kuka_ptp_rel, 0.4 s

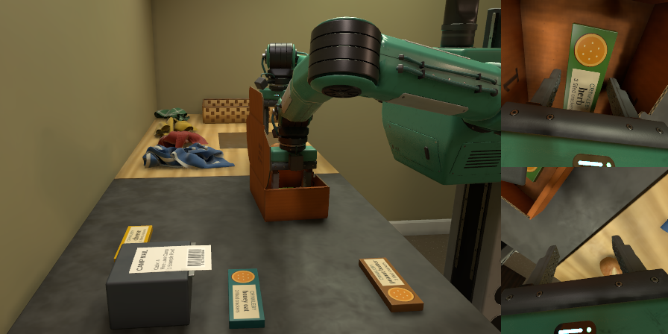R joints 96 56 -83 131 101 -96 23, 422 -219 140, 0 1 -100, 79 -61 -1, 76. L joints 104 13 -111 114 95 -69 7, 437 -25 20, 1 0 -100, -100 1 -1, 66. Torso joints 514. Base. Camera 702 932 382, -16 -95 -28, -99 17 0

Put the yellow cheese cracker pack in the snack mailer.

R: PTP_REL {A1 0.01, A2 0.03, A3 0.01, A4 0.08, A5 0.00, A6 0.01, A7 0.04}
L: PTP_REL {A1 2.60, A2 0.70, A3 3.00, A4 0.26, A5 3.77, A6 -2.84, A7 -0.97}
